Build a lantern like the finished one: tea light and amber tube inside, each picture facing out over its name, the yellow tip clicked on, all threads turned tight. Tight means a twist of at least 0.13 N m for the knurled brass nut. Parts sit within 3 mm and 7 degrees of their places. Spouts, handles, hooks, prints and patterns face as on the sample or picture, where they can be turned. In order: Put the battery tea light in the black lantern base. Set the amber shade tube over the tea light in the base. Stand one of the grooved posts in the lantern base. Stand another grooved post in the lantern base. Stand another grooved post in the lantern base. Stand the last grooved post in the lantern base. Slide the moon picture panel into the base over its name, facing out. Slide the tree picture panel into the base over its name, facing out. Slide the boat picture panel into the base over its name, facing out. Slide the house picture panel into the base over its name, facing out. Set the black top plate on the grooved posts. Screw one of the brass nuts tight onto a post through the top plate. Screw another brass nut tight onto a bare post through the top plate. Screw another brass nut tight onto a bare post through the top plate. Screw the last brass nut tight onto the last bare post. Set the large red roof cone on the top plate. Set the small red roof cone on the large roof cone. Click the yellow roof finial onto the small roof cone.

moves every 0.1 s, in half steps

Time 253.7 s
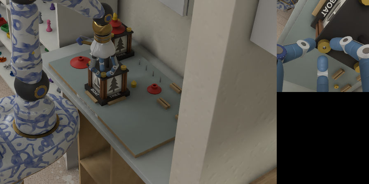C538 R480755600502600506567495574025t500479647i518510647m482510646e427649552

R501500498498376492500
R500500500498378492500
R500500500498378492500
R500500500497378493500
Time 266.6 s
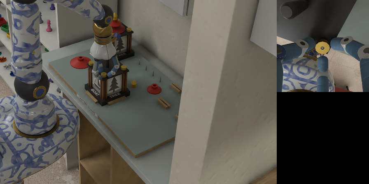C538 R481757600502600506555504417027t500478647i519511647m482511647e428649553

R502502501499428494500
R500500500501470498500
hold
hold
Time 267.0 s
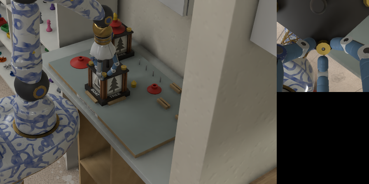C538 R481757600502600506573503431026t500479647i519511647m482510646e428649553

R502500501500504500500t500503500i498499500m502499500
R502500504499506502500t500506500i495497500m504498500
R502500504499510502500
R502500501500514500500t500506500i495497500m504498500
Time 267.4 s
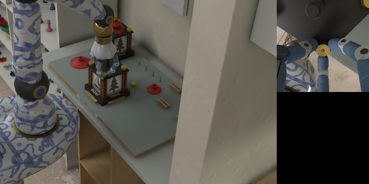C538 R481757601501600506569503427019t500483647i515509647m485509647e429649553

R501500498500524500500t500500499i499500499m504497500
R501500498501536503500t500506497i494497497m505497497
R500502500501542503500t500511494i488494493m510494494
R500500500501542503500t500513494i486492492m511492493
